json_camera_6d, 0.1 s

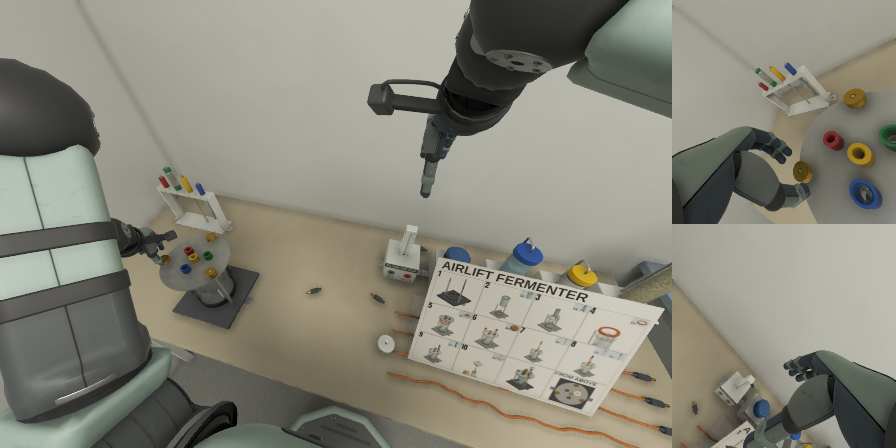R 134 -80 356, 0 68 73, 27 -70 66, 81, tips 13 -10 103, 18 89 104, 3 90 105, -11 90 102. L -449 78 611, 0 68 73, 55 61 -57, 37, tips 13 -14 104, 20 -64 105, 5 -64 105, -8 -33 56. Base. Camera 718, 0 -68 -73
{"right": {"position": [0.134, -0.080, 0.356], "rotation": [-0.962, -0.201, 0.188, 0.275, -0.702, 0.657], "gripper": 0.081, "thumb": [0.013, -0.010, 0.103], "index": [0.018, 0.089, 0.104], "middle": [0.003, 0.090, 0.105], "ring": [-0.011, 0.090, 0.102]}, "left": {"position": [-0.449, 0.078, 0.611], "rotation": [0.838, -0.398, 0.373, 0.545, 0.614, -0.571], "gripper": 0.037, "thumb": [0.013, -0.014, 0.104], "index": [0.020, -0.064, 0.105], "middle": [0.005, -0.064, 0.105], "ring": [-0.008, -0.033, 0.056]}, "base": [0.000, 0.000, 0.000]}

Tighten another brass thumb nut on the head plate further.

{"right": {"position": [0.133, -0.080, 0.356], "rotation": [-0.962, -0.200, 0.188, 0.275, -0.701, 0.658], "gripper": 0.081, "thumb": [0.013, -0.010, 0.103], "index": [0.018, 0.089, 0.104], "middle": [0.003, 0.090, 0.105], "ring": [-0.011, 0.090, 0.102]}, "left": {"position": [-0.449, 0.078, 0.611], "rotation": [0.838, -0.398, 0.372, 0.545, 0.613, -0.572], "gripper": 0.038, "thumb": [0.013, -0.014, 0.104], "index": [0.020, -0.065, 0.105], "middle": [0.005, -0.064, 0.105], "ring": [-0.008, -0.033, 0.055]}, "base": [0.000, 0.000, 0.000]}
